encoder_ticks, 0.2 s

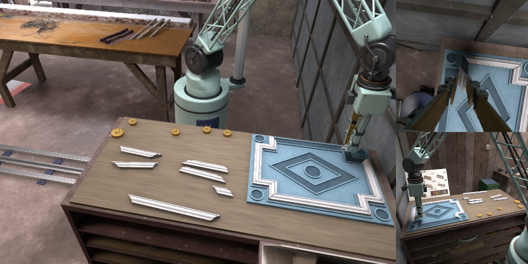R joints -28 28 105 3 44 -38, 676 359 99, 3 6 -100, 89 -45 0, 24. Torso joints 24. Base. Camera 1277 -378 786, -74 21 -64, 26 96 1
1730,2367,3242,2087,2548,1621,24,24,0,0,2048

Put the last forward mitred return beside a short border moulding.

1720,2394,3216,2098,2539,1617,15,24,0,0,2048
